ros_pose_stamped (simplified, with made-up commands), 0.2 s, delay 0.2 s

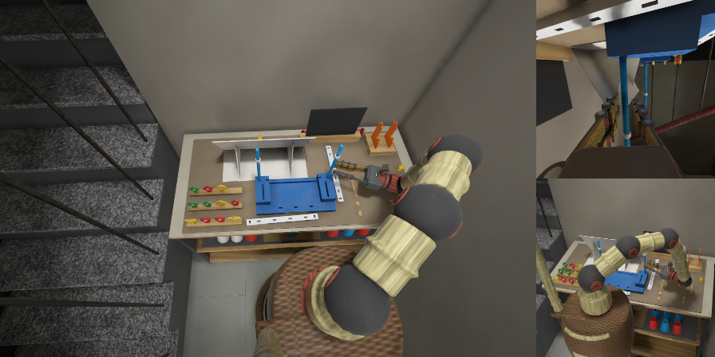R 525 -195 158, 42 91 1, -91 42 0, 25. Base. Camera 43 176 1035, 48 -6 -88, -14 -99 0
pose: {position: {x: 0.5251, y: -0.1953, z: 0.1578}, orientation: {x: -0.379, y: 0.594, z: 0.382, w: 0.598}}
gripper: {position: 0.0249}
base: {forward: 0.0000, left: 0.0000, turn_left: 0.000}

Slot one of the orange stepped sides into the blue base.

pose: {position: {x: 0.5225, y: -0.2184, z: 0.1786}, orientation: {x: -0.407, y: 0.589, z: 0.373, w: 0.590}}
